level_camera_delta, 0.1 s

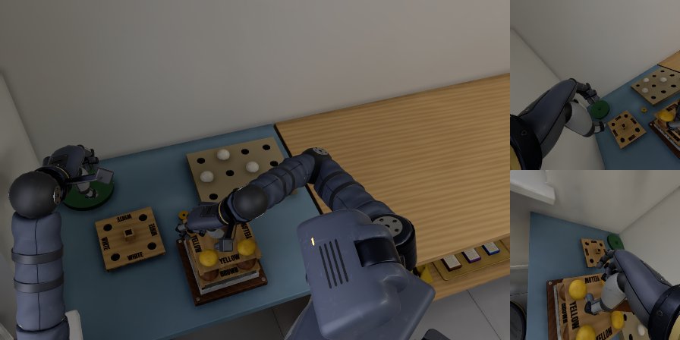R -58 1008 612, 0 100 0, -96 0 29, 39, tips 15 10 114, 15 84 115, 6 44 73, -10 41 62, -22 39 56. L -273 780 610, 17 94 28, 22 24 -94, 43, tips 15 -18 124, 24 -75 125, 6 -76 125, -10 -40 66, -21 -39 59. Base. Camera 1199, 5 77 64, 100 -7 0

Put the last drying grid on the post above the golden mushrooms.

R468492527500500500501t500500500i500500500m500500501r500500502l501500501 L500549520498498493501t500501500i500499500m500499500r500500500l501500501
